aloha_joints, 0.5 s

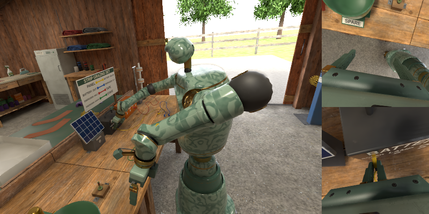R joints 75 38 -83 89 67 -86 98, 616 -235 54, 48 -15 -87, -26 -96 2, 11. L joints 37 125 -48 131 121 -54 11, 317 455 198, 23 -8 -97, -30 -95 1, 110. Torso joints 306. Base. Camera 203 870 669, 4 -92 -40, -100 0 -9
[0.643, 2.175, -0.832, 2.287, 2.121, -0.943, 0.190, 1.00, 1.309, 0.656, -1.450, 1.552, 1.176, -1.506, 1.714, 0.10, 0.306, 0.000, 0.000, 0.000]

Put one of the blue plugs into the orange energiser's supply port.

[0.643, 2.175, -0.832, 2.287, 2.120, -0.943, 0.191, 1.00, 1.309, 0.654, -1.449, 1.548, 1.186, -1.505, 1.709, 0.25, 0.306, 0.000, 0.000, 0.000]
